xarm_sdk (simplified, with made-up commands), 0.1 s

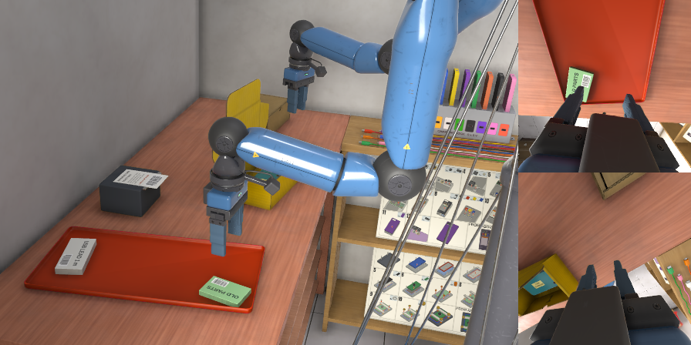R 643 -266 148, 1 1 -100, 0 -100 -1, 35. L 347 370 91, 0 -1 -100, 33 -94 1, 74. Base. Camera -335 1136 725, 56 -71 -43, -77 -64 4
right.set_servo_cartesian([642.8, -266.1, 147.8, -179.6, -0.4, 0.1])
right.set_gripper_position(314)
left.set_servo_cartesian([346.6, 369.7, 91.5, 179.3, 0.1, 19.2])
left.set_gripper_position(667)
base.move(0.0, 0.0, 0.0)

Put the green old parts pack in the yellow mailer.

right.set_servo_cartesian([642.9, -265.8, 147.7, -179.7, -0.4, 0.1])
left.set_servo_cartesian([325.1, 409.1, 65.4, 180.0, 0.2, 13.6])
left.set_gripper_position(640)
base.move(0.0, -0.1, 0.0)
